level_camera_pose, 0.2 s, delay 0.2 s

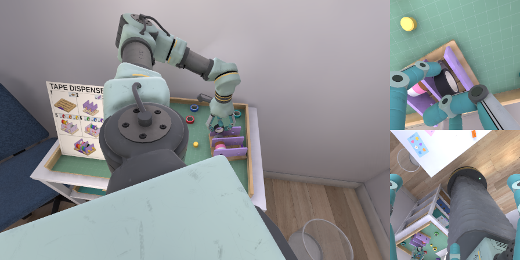R 411 143 -269, 0 100 0, -96 0 -27, 142, tips 0 -82 147, 71 41 147, -71 41 147. L 98 586 496, 0 100 0, -7 0 100, 44, tips 0 -28 102, 27 -14 147, -27 -14 148. Base. Head 68 51. Camera 686, 0 78 63, 100 0 0
R603536183500600500404500473142t500500500i500500500m500500500 L524647374500600500493500600044t500500500i500500500m500500500 B500500500 E500500

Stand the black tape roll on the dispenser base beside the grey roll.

R603536183499600500404499473142 L524647375499599513492487599041i498500500m502500500
